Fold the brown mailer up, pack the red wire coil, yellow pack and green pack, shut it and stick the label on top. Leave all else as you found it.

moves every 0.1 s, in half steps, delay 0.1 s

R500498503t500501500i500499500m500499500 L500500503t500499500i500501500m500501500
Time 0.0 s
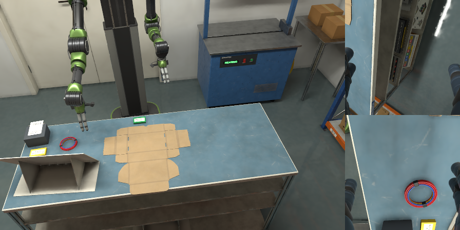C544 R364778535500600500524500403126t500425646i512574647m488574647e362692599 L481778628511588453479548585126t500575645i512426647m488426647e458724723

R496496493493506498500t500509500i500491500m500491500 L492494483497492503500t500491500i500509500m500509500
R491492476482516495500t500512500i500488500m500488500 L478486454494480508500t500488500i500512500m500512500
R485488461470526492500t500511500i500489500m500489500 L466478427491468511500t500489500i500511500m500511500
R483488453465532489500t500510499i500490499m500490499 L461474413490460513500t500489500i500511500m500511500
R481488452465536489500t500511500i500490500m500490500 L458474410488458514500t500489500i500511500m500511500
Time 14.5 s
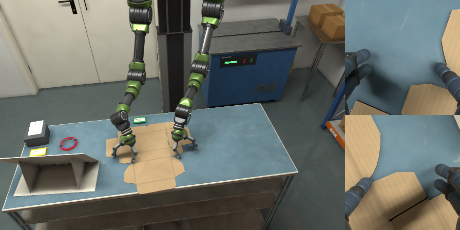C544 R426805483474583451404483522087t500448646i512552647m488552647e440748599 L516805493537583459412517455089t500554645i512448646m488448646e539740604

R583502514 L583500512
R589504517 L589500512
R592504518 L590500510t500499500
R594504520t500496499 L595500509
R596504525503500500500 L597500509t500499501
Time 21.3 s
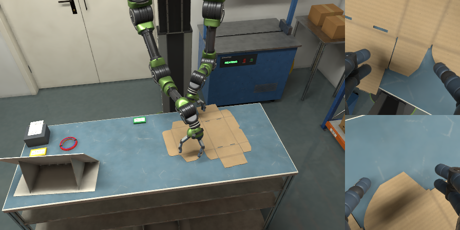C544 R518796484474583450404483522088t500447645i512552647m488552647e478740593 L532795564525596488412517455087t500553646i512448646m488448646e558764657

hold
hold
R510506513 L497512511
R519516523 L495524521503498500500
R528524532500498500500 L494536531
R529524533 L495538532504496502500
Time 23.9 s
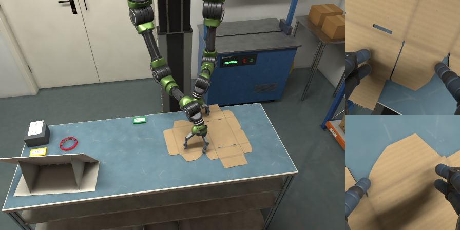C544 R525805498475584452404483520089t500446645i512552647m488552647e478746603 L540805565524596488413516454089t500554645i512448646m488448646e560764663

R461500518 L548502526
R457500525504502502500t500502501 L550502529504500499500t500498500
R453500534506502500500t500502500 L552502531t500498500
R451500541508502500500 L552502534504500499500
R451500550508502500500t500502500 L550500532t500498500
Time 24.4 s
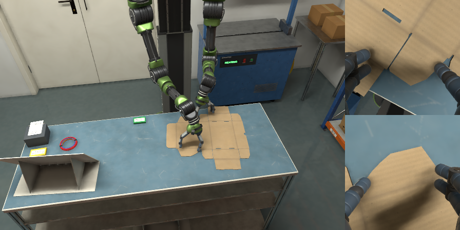C544 R518805502475585454404483521089t500446646i512552647m488552647e474750607 L549805570524597490413516453088t500554645i512448646m488448646e561764669

R451500556508502500500t500502500 L549500534506500500500
R451500561510502499500 L546500534
R452500565510502499500 L543502533504498502500
R455500571513502499500 L539500532
R456500575513502499500 L538500531503498500500t500499501
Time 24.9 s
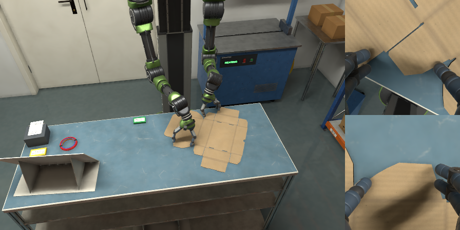C544 R508805513476588459404483521088t500447646i512552647m488552647e467757617 L559805576523597492413516454087t500553645i512448646m488448646e560764674

R459500578513502499500 L535500530504500499500
R461500581513502499500 L533500532506500500500
R464500584513502499500 L530502532
R466500586513502499500 L528502532
R467500587514502500500t500499500 L525502529503500500500
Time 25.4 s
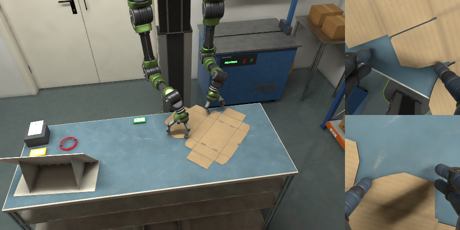C544 R500805529477592467403484520087t500448646i512552647m488552647e460761629 L566805582521598494413516454087t500553646i512448646m488448646e558763678

R468500588514502500500 L523502530
R471500589516502499500 L521502530506498500500
R474500589514502497500 L518502530
R476500587514502497500 L516502529506498500500
R477500586513502499500 L515502527
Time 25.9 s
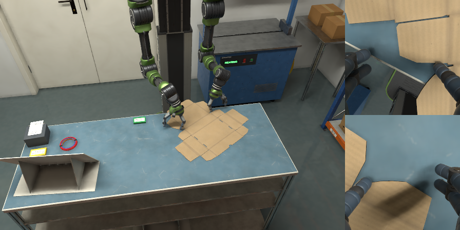C544 R494805546478595476404483520088t500447646i512552647m488552647e455764641 L571805588520598496413516453087t500553646i512448646m488448646e556762681

R480500583513502499500 L512502527
R483500583513502499500 L511502526503500500500
R486500580513502499500 L508502526504500502500
R486500577513502499500 L508502526506500500500
R487500573511502500500 L507502524t500500499
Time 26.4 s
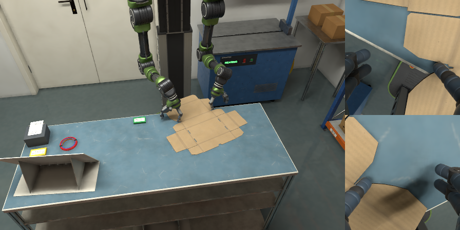C544 R490805563480597484404483520088t500447646i512552647m488552647e449764653 L573805593519598498413516453087t500552646i512448646m488448646e554762684

R487500570510502499500 L505502523504500499500
R490500568510502499500 L504502521503500500500
R490500562510502499500 L502500523503500500500
R492500558510502499500 L502500520503500500500
R493500551 L501500518t500501501
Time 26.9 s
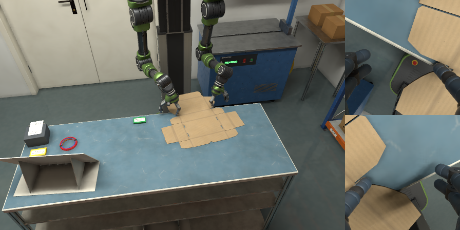C544 R488805577481598491404483521088t500447646i512552647m488552647e445763662 L574805597518598500413517453087t500553645i512448646m488448646e552761686

R495500547507500499500 L501500513
R496500540 L501500513
R496500534504500499500 L500500511
R497500525
R497500517 L500500506
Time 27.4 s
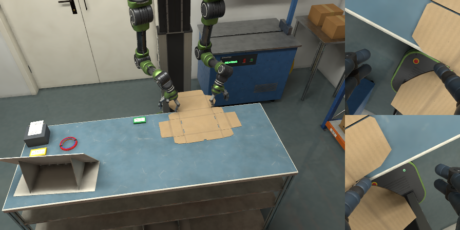C544 R487805587482598496404483520088t500447646i512552647m488552647e441762668 L575805600518598501413517454088t500553646i512448646m488448646e551760688

hold
R496496504 L504496504
R493492504 L507492507
R490484504 L508484509
R489474505 L507474507
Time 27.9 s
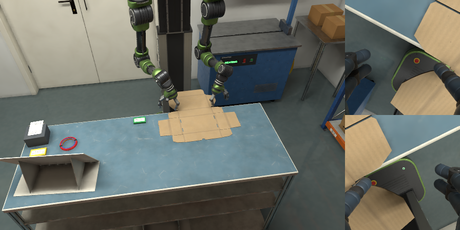C544 R486805589482598496404483520088t500447646i512552647m488552647e440762670 L575805601519598501413517454088t500554646i512448646m488448646e551760689

R491458505 L506456506
R493442504 L507442504
R494432503501500501500 L504432504
R496432501 L504434504
R497450503 L503452503
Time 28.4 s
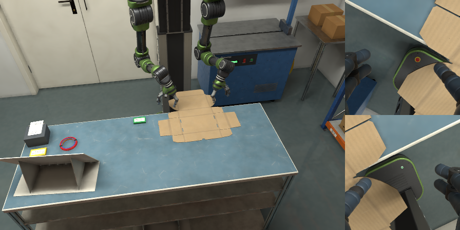C544 R485796589482598496404483520088t500447646i512552647m488552647e441762670 L576796602519598501413517454088t500554646i512448646m488448646e551761687

hold
R499490501 L501490501
hold
hold
hold
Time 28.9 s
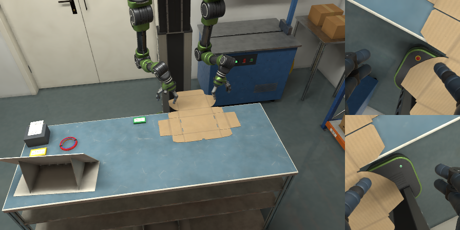C544 R484790590481598497404482520088t500447646i512552647m488552647e442762667 L577790603519598501413517454088t500554646i512448646m488448646e551761685

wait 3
R500500500
hold
hold
Rt500499500i500501500m500501500
Rt500493501i500506501m500506501
Rt500486501i500514501m500514501
Rt500484501i500515501m500515501
Rt500485499i500516499m500516499
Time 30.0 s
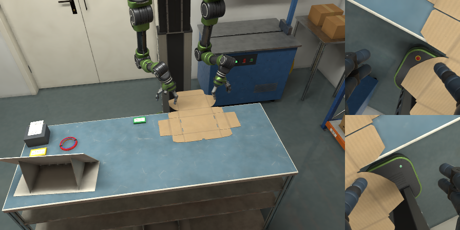C544 R484790589481598497404482520107t500437647i512561648m488561648e442762667 L577790602519598501413517454088t500554646i512448646m488448646e551761685

Rt500490499
Rt500495499
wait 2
R499496501 L499494501
R499482501e500482503 L499482501e501482499
R499464501e499464501 L499462501e501464499
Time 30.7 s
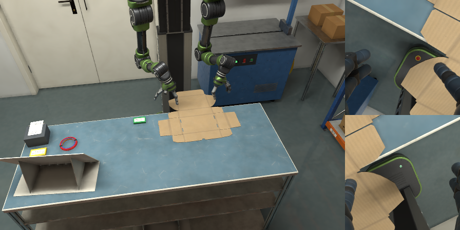C544 R484790589481598497404482520126t500425646i512574646m488574646e442762667 L577790603519598502413517454088t500554646i512448646m488448646e551761685

R500444503e500448500 L499444501e502450496
R500434503e501446499 L500434503e503446494
R500436503e500446497 L500436503e503446494
R500442500e501446499 L501442501e500446497
R500452500e500444503 L500452500e499444501
